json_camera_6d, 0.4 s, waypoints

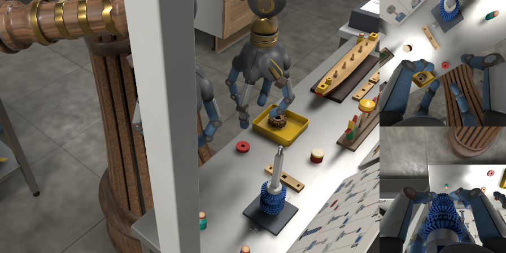R -22 29 805, 3 74 67, 100 -5 2, 51, tips 0 -33 176, 34 1 176, 0 37 177, -37 1 177. L 169 -52 1015, 4 75 66, -52 58 -63, 77, tips 0 72 179, 42 0 178, 0 -25 179, -42 0 179. Base. Camera 832, -3 -75 -66
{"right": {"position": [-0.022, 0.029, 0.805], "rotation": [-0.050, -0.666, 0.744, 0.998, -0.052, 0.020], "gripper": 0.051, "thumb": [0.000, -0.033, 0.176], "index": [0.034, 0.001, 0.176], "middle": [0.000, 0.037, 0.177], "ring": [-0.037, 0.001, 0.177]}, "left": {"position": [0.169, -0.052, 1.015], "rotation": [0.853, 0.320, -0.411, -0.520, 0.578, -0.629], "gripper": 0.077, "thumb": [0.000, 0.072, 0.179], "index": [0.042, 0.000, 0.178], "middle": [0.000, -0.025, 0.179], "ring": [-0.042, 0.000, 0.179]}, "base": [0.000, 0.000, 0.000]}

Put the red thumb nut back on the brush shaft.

{"right": {"position": [0.118, 0.015, 0.819], "rotation": [-0.050, -0.663, 0.747, 0.998, -0.059, 0.015], "gripper": 0.036, "thumb": [-0.002, -0.014, 0.167], "index": [0.004, 0.006, 0.160], "middle": [-0.006, -0.006, 0.150], "ring": [0.007, 0.010, 0.149]}, "left": {"position": [0.153, -0.030, 1.079], "rotation": [0.996, 0.021, -0.082, -0.075, 0.664, -0.744], "gripper": 0.077, "thumb": [0.000, 0.072, 0.178], "index": [0.042, 0.000, 0.178], "middle": [0.000, -0.025, 0.179], "ring": [-0.042, 0.000, 0.179]}, "base": [0.000, 0.000, 0.000]}
